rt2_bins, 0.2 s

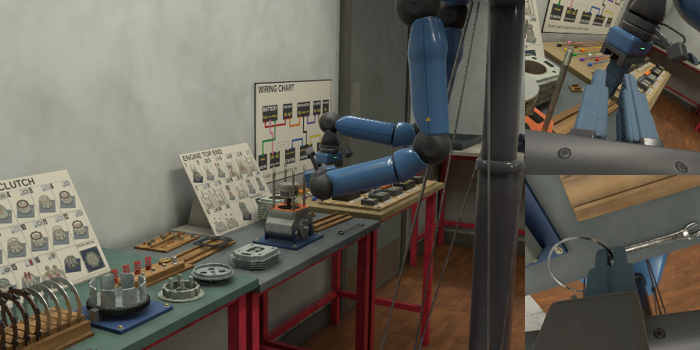R 449 -149 928, 1 0 -100, -26 -97 0, 4. L 409 35 1020, 38 -92 5, -90 -36 22, 15. Base. Camera -329 1968 1349, 43 -89 -17, -90 -44 0

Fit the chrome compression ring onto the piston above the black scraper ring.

0 128 128 128 128 128 128 255 128 109 115 97 172 129 215 128 128 128
